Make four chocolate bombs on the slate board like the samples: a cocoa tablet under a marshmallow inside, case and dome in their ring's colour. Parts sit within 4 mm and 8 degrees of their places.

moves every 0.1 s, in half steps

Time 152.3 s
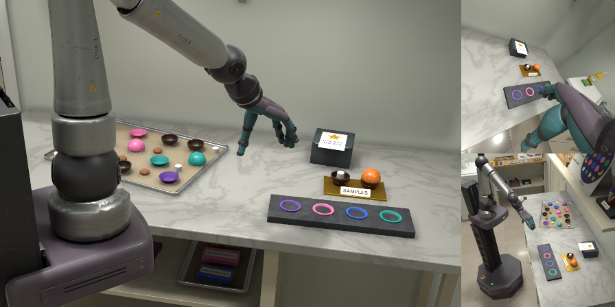C526 R524629528500600500583500555096t515488623i521606624m504606625r487607622l472604602e443526472

R499498498
Rm500498500
Ri498500500m500481499r500489501l500498501
Ri496500500m500456485r500458494l502476507
Ri495500500m502445462r502437467l506446496
Rm502458456r503449447l507439468
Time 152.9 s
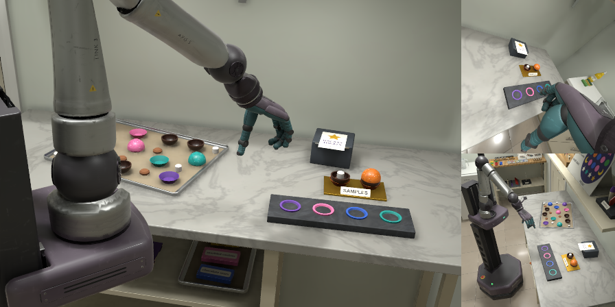C526 R524629529500600500583500555081t515488623i517606624m504562610r488563614l474578609e443526472

Ri498500500m502482468r502476456l505460455
Rr501496479l501489465
Rm500499494l500501483
Rm500500496r500500498l500501494
Rr500501496l501500496 B500500503
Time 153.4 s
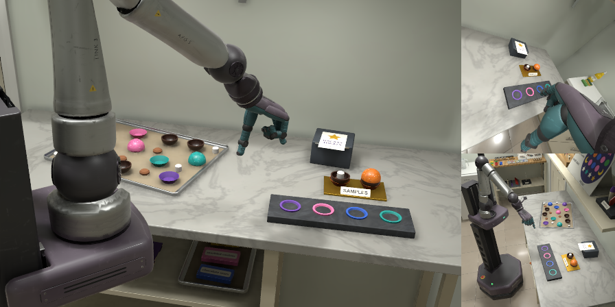C526 R524629529500600500583500555072t515488623i516605624m506544575r490540570l478539561e443526472

B501501511
Rr500500498 B501502522
R499500498r500500499 B502502534
B502503544
B502504553
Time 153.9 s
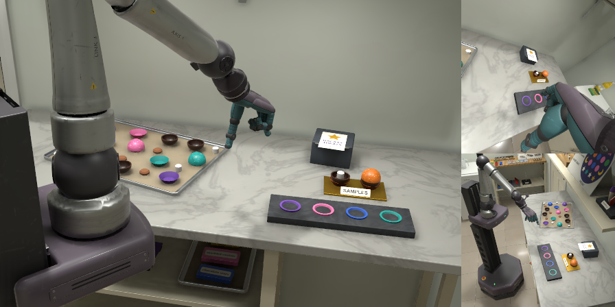C526 R515629540500600500577500564072t515488623i516605624m506544575r490540567l479539559e441526474

B502504561
B503504568
B504505574
B504506578
B504506580
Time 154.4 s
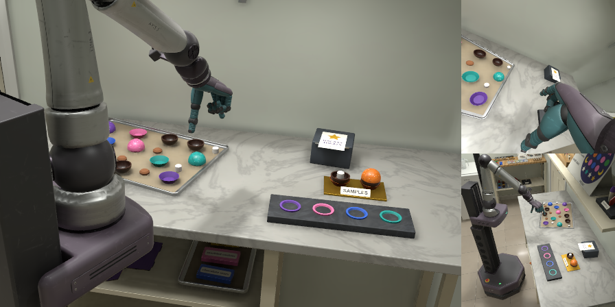C526 R489630562500600500557500582072t515488623i516605624m506544575r490540566l479539559e435526479

B503506580
B503506580
B503505578
B504505574
B503505567
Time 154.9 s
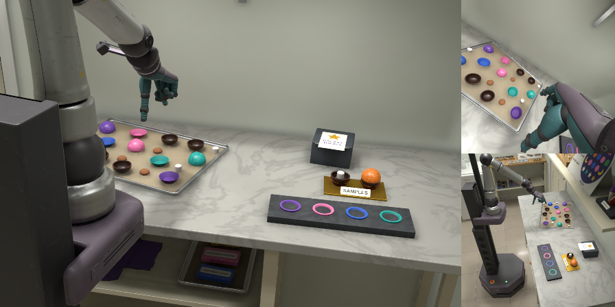C526 R455629577500600500532500595072t515488623i516605624m506544575r490540566l479539559e427526482

B503504560
B502503552
B502503544
B502503533
B501502522
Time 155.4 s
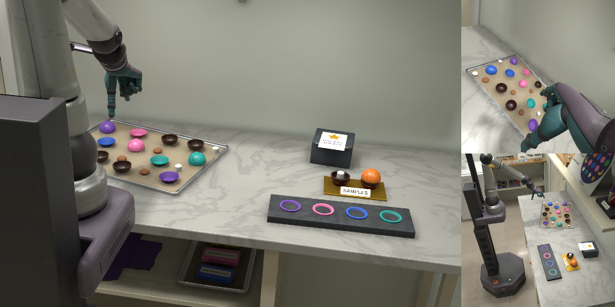C526 R435629581500600500516500599072t515488623i516605624m506544575r490540566l479539559e421526483

B501500511
hold
hold
hold
hold
R501500497
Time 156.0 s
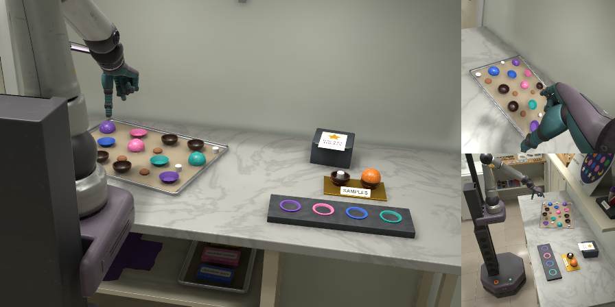C526 R433629581500600500514500599072t515488623i516605624m506544575r490540566l479539559e421526483

R501508497e500510500
R501522497e500522500
R501538497e498538501
R502552499e497548505
R502562499e497554509
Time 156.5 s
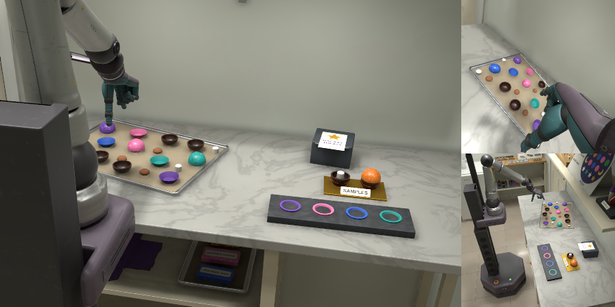C526 R433637581500600500514500599072t515488623i516605624m506544575r490540566l479539559e421531484

R504562499e496554508
R501556497e499552503
R501550497e500550500
R501546497e500550500
R502546499e500550500
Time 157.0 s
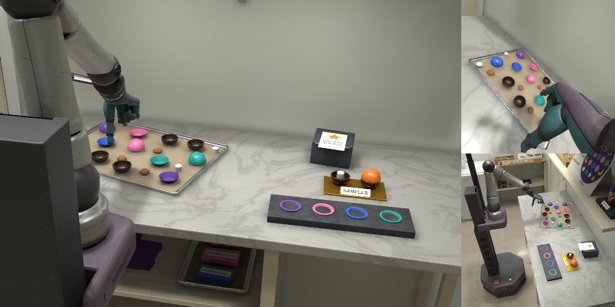C526 R433648581500600500514500599072t515488623i516605624m506544575r490540566l479539559e420543485

R502546499e501550497
R502550499e500552500
R501550497e500552500
R501548497e500550500
R501542497e503548495
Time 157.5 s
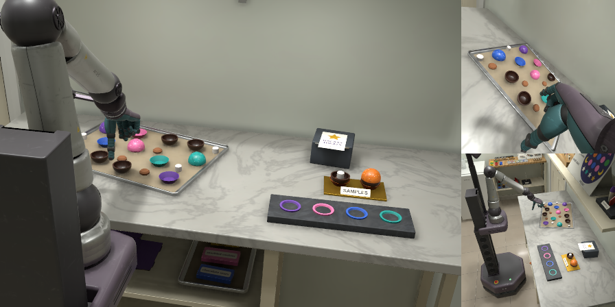C526 R433660581500600500514500599072t515488623i516605624m506544575r490540566l479539559e420554484

R502532499e507546489
R502518499
hold
hold
hold
hold
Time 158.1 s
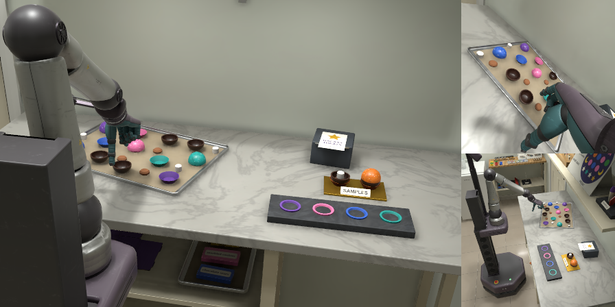C526 R433663582500600500514500599072t515488623i516605624m506544575r490540566l479539559e421560483

R521502500500498500500t500504501i500496501
R541506504t500512501i500489501
R566518509500496500500t500511501i500488501
R579530511500494500500t500513500i500488500e505508555
R592544513500492500500t500510501i500489501m500500499r500500499e509512575
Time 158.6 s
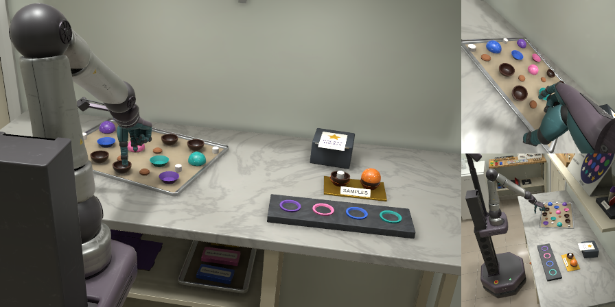C526 R442666583500600499512501599053t515500624i516592625m506544575r490540566l479539559e422560489

R597550516502490499500t500503500i500496500e520516584
R597550516503490501500t500512500i500488500e539518582
R592542513503492501500t500500499i500501500
R576532509t500499500
R556522505500496500500
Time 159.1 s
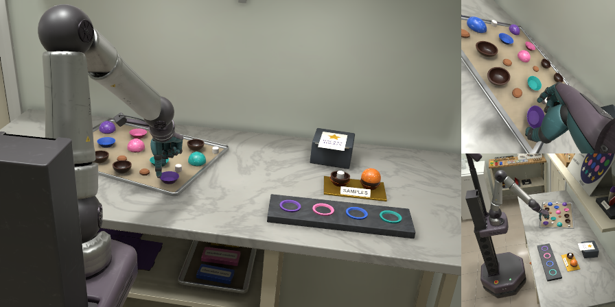C526 R462676587499600500506500600042t515508624i516585626m506544574r490540566l479539559e429564505

R532512502
hold
hold
hold
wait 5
R499516498
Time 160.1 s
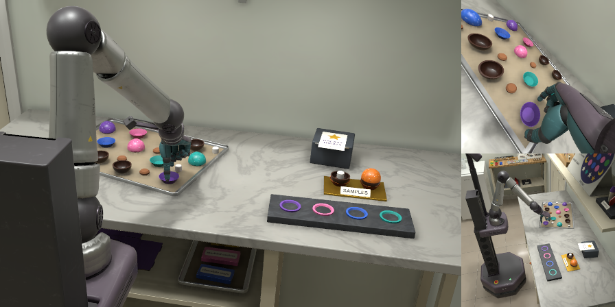C526 R466678587500600500505500600045t515506625i516587626m506544574r490540566l479539559e430565508

R497530499
R497536499
R499528498
R499516498
R501506497
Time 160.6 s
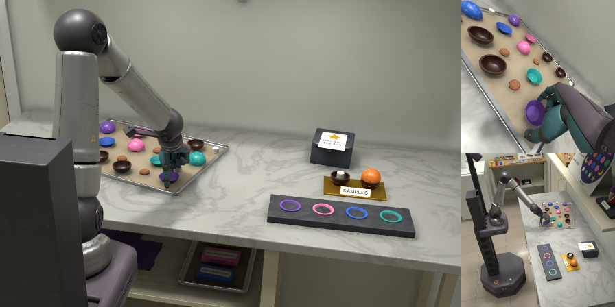C526 R465684587500600500505500600045t515506625i516587626m506544574r490540566l479539559e432567512

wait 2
Rt500503500i500497500
hold
Rt500503500i500496500
Rt500503500i500496500
Rt500503500
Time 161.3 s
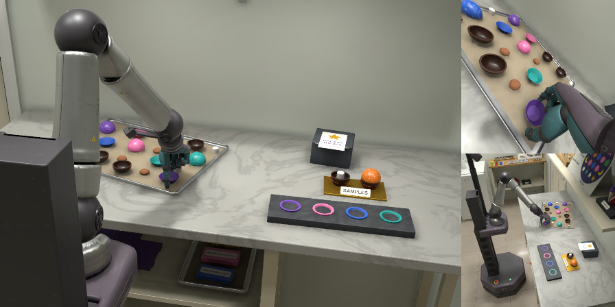C526 R465684587500600500505500600041t515508625i516584626m506544574r490540566l479539559e433567512

Rt500503500
Rt500500499
Ri500499500
R501496497t500501500
R503478497i500498499
R508462493i499500500
R536456482502502499500t500501500
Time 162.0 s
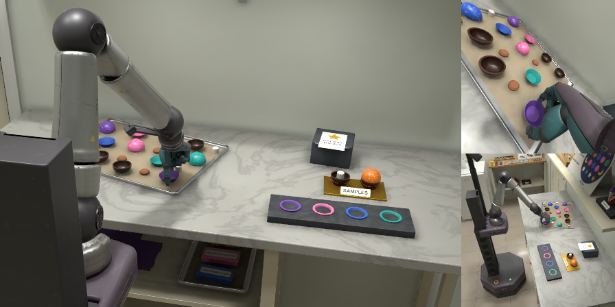C526 R466682587500600500505500600036t515512624i516580625m506544574r490540566l479539559e432566510

R569462468502506499500
R599472456500512500500
R610478451500514500500
R616484449500516500500
R615486447500516500500e527508512
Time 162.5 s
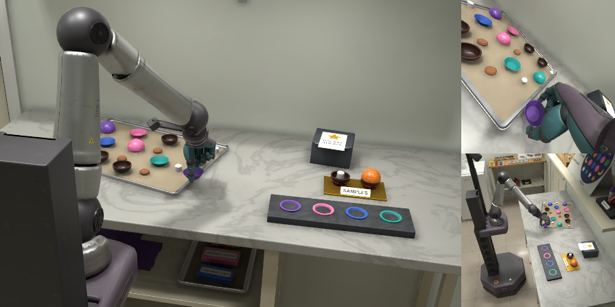C526 R485675579500600500513500599035t515512624i515581626m506544574r490540566l479539559e436565507

R615486447500516500500e529510518
R613486447500516500500
R616488449500516500500
R615490447500516500500
R615494447500516500500
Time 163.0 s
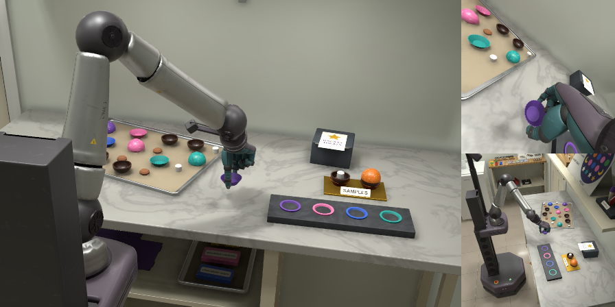C526 R511672568500600500525500597035t515512624i515581626m506544574r490540566l479539559e444568512

R613496447500516500500
R613498447500516500500e555528529
R613502447499516498500
R608506451499514498500
R597512455499512498500
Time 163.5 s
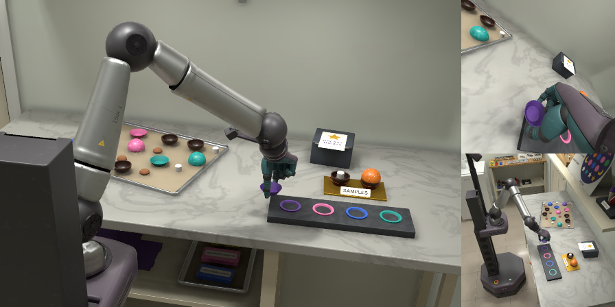C526 R536672557500600500536500593035t515512624i515581626m506544574r490540566l479539559e457574517

R573520466500510500500
R547526477
R522520489502504499500
hold
hold
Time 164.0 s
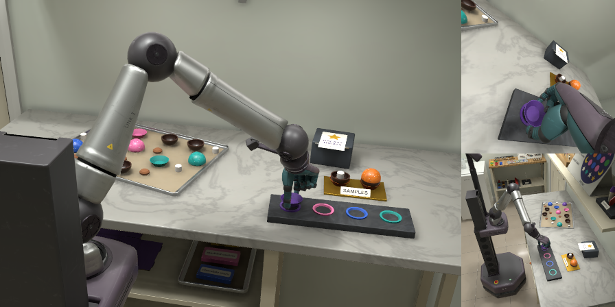C526 R547677552500600500540500591035t515512624i515581626m506544574r490540566l479539559e465579519

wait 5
R497498497
hold
hold
hold
R500504500
R501512502
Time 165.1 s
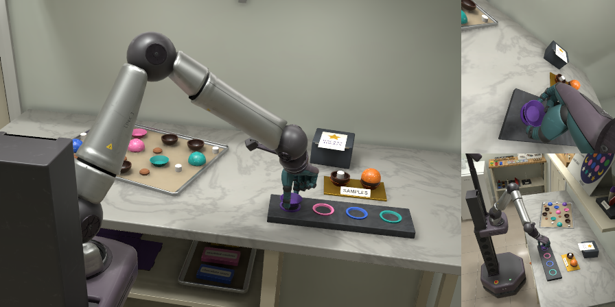C526 R547677552500600500541500591035t515512624i515581626m506544574r490540566l479539559e465578519

R501516502
R500514500
hold
hold
hold
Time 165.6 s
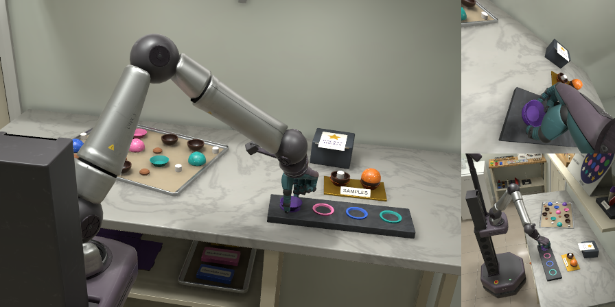C526 R547680553500600500541500591035t515512624i515581626m506544574r490540566l479539559e466580520

R497498499t500494500i500506500
R497496499i500507500
R497494499
R499490498
R499478498t500499500
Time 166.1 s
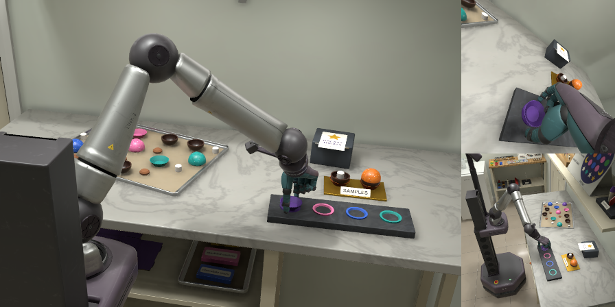C526 R547679553500600500541500591044t515507624i515588626m506544574r490540566l479539559e466579519

R496466501
R478458517e467484502
R455460537e451480505
R428466565498498501500
R410472581
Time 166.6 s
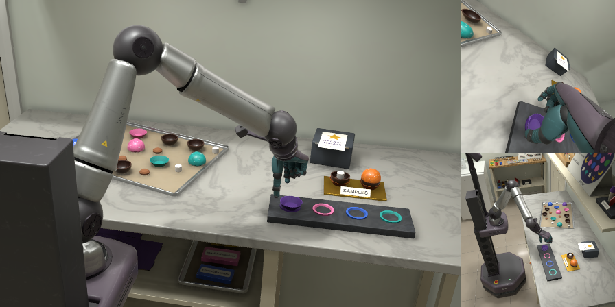C526 R539671560500600500540500592045t515506624i515588626m506544574r490540566l479539559e458576519

R400480590500498500500
R397484593500498500500
R397488593
R397492593500496500500e436494510
R397496593
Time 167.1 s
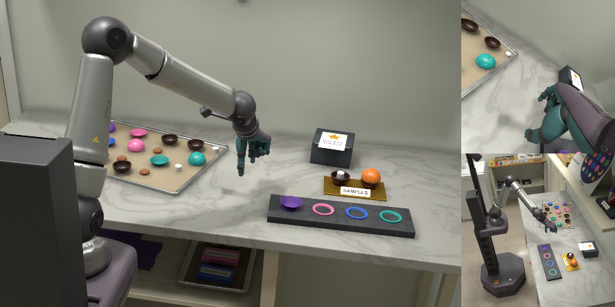C526 R519668579500600500539500592045t515506624i515588626m506544574r490540566l479539559e443572520

R399496593
R399498593500498500500
R399498593
R397502593502496499500e442518529
R397502593
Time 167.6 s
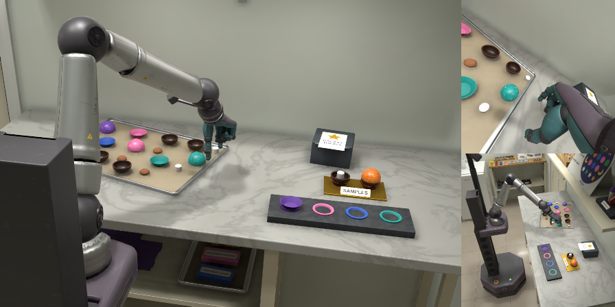C526 R494668602500600500537500593045t515506624i515588626m506544574r490540566l479539559e430573524

R397504593
R400504595500498500500
R400506595
R402506594500496500500
R399508593e437550541
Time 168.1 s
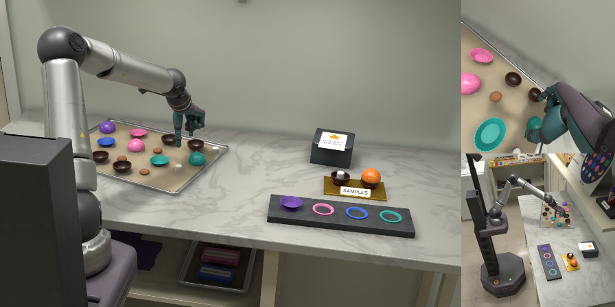C526 R471670623500600500535500594045t515506624i515588626m506544574r490540566l479539559e417581532

R399508593e438556543
R399510593e440562542
R399512593503498501500e448566542
R401516592
R403516591500496500500
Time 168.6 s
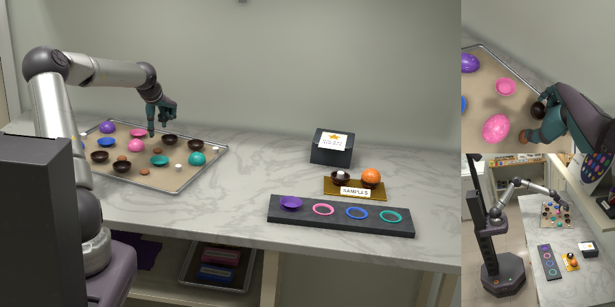C526 R449673644500600500534500594045t515506624i515588626m506544574r490540566l479539559e404594541

R408520586
R415522577
R436528558503498501500
R458530539
R481522519
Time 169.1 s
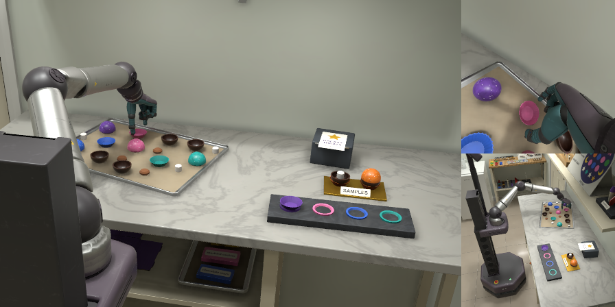C526 R433678659500600500532500595045t515506624i515588626m506544574r490540566l479539559e400608549

R494510506
hold
R501498497500500500500
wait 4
R505498496
hold
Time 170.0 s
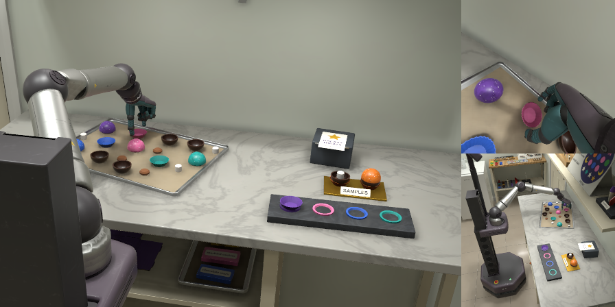C526 R433679659500600500532500595045t515506624i515588626m506544574r490540566l479539559e400610549

hold
hold
hold
R501510497
R500522500
R499526498
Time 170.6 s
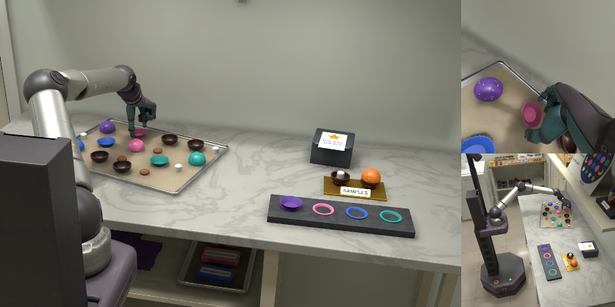C526 R433680659500600500532500595045t515506624i515588626m506544574r490540566l479539559e400610550

R500520500
R501510497
hold
R501500497
hold
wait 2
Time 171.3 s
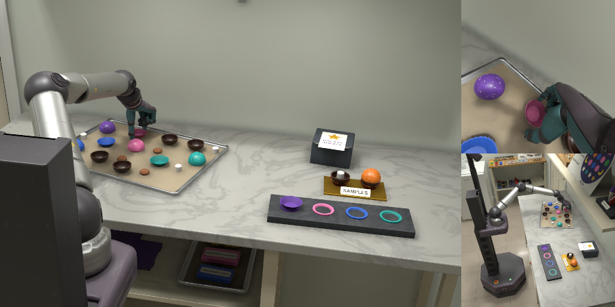C526 R433684659500600500532500595045t515506624i515588626m506544574r490540566l479539559e400612550

Rt500505500i500497500
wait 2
Rt500503500i500497500
Ri500497500
Rt500502500i500496500
Rt500501500i501500500
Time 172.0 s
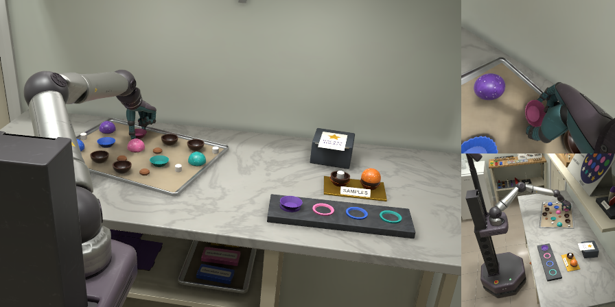C526 R433684659500600500532500595036t515512624i515582626m506544574r490540566l479539559e400612550

Rt500499500
R501494497t500501500i500499500
R503476497t500499500i499500500
R510456491t500501500i500499500e498486492
R533446471t500502500i500499500m500500499r500500499
R562452449500502500500l500500499
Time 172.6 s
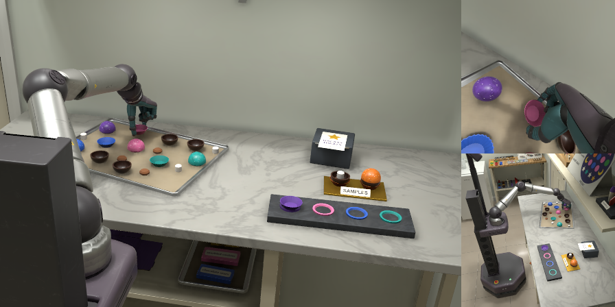C526 R434680659500600500532500595036t515512624i515582626m506544574r490540566l479539559e399609549

R587460429500504500500
R598470419500506500500
R601476416500506500500
R603480415500506500500e534444468
R603482415500506500500
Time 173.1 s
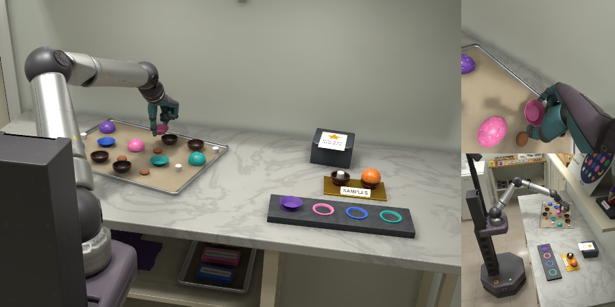C526 R455672641500600500536500593035t515513624i515582626m506544573r490540565l479539558e406593541

R603484413500506500500
R603486413500506500500
R603486415498508501500
R603488415
R603488415500506500500e551468476
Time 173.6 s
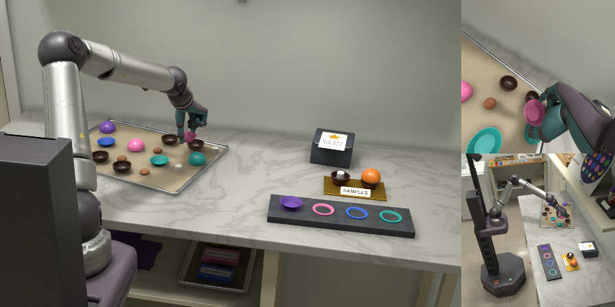C526 R477669623500600500540500592035t515513624i515582626m506544573r490540565l479539558e417583534

R603490413500506500500e553470475
R603492413500508500500e552474477
R603494413e556478478
R603494415500506500500
R603494415500506500500
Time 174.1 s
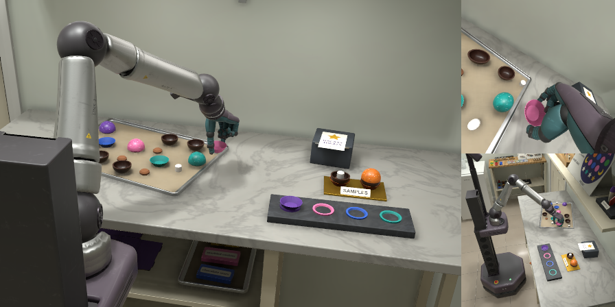C526 R500667604500600500544500590035t515513624i515582626m506544573r490540565l479539558e429577529

R603494415500508500500
R603496413
R603498413500506500500
R603500413500506500500e558504492
R603500415500508500500
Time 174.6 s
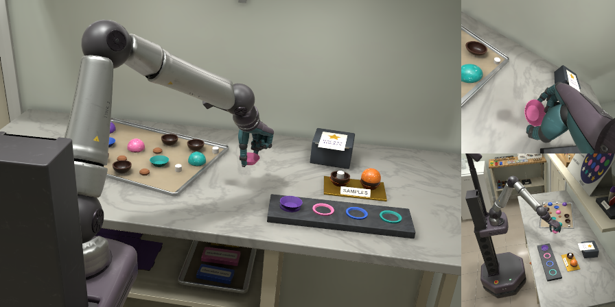C526 R523667586500600500549500587035t515513624i515582626m506544573r490540565l479539558e443575525

R601502416
R601504416500506500500
R603506413499506498500
R601508414499508498500e568522497
R601512414500508500500e573528498
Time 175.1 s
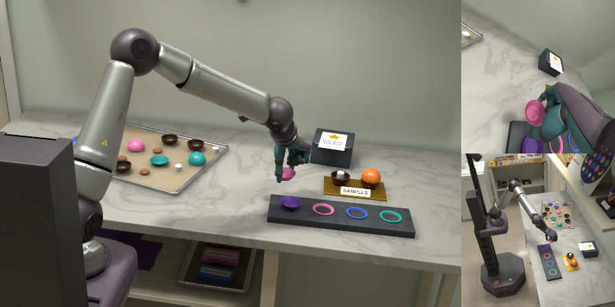C526 R544668569500600500552500585035t515513624i515582626m506544573r490540565l479539558e457578524

R599516416500506500500e577532497
R594520420500506500500e577536492
R584526427
R561532447502504499500
R537534465
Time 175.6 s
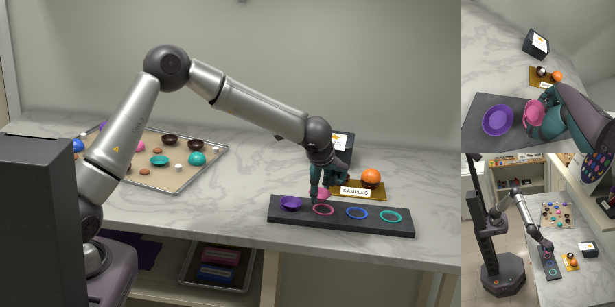C526 R566673551500600500556500583035t515513624i515582626m506544573r490540565l479539558e473586522

R516524484
R506512492499502498500
hold
hold
R497498499500500500500
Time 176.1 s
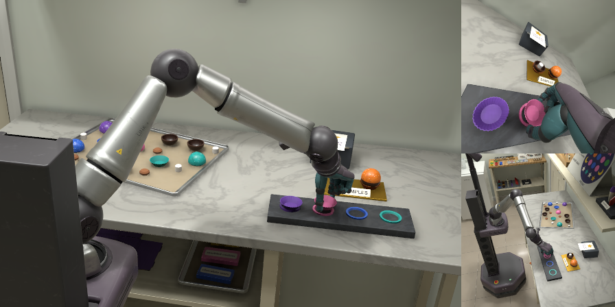C526 R568677549500600500557500582035t515513624i515582626m506544573r490540565l479539558e476587522

hold
R496504499
R495512497
R495516497
R497514497
hold
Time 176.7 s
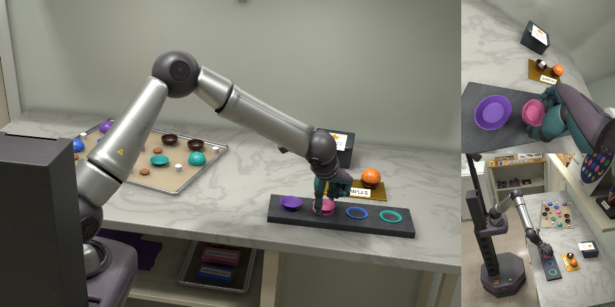C526 R568679549500600500557500582035t515513624i515582626m506544573r490540565l479539558e476588522

hold
hold
Ri500499500
hold
R496498499
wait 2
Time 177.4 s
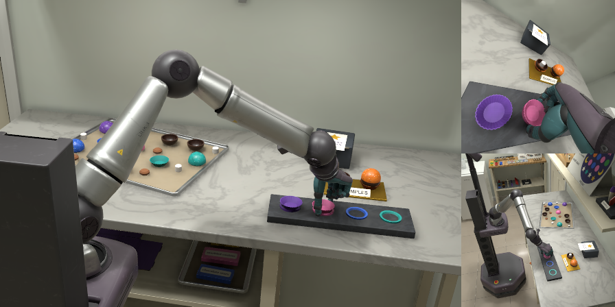C526 R568680549500600500557500582034t515514624i515581626m506544573r490540565l479539558e476588522

hold
R497498499
R497496499t500498500i500501500
R497494499t500495500i500504500m500500501r500500501l500500501
R497490499t500493500i500506500
R497478499t500494500i500506500
R494466500
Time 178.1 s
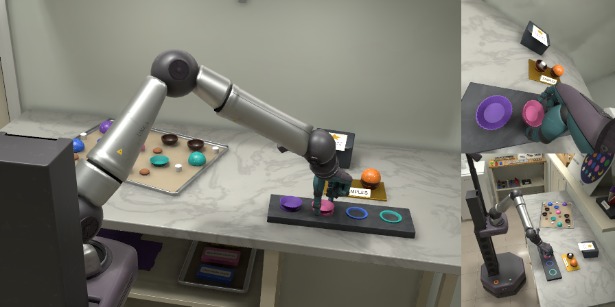C526 R567678549500600500557500582043t515508624i515586626m506544574r490540566l478539559e476587522

R474458512
R448458529500498500500e447470506
R416464547500496500500e427462508
R395470558500496500500e414456506
R383476566500496500500e408456500
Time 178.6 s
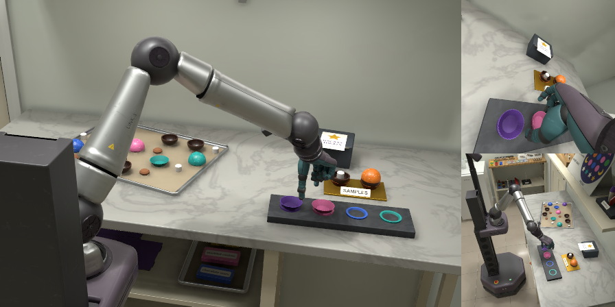C526 R558671555500600500556500583045t515506624i515588626m506544574r490540566l478539559e464580522

R379482568500496500500e410460495
R377486570500494500500e413466492
R377490568
R379492568500496500500
R379494568500496500500
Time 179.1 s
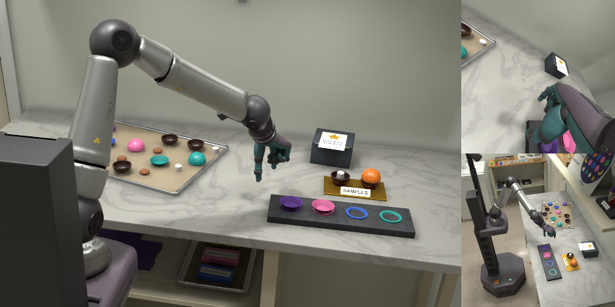C526 R528667572500600500553500585045t515506624i515588626m506544574r490540566l478539559e445572520

R379496570500494500500
R379496570
R379498570501494502500e430496499
R379498570
R379502568500494500500
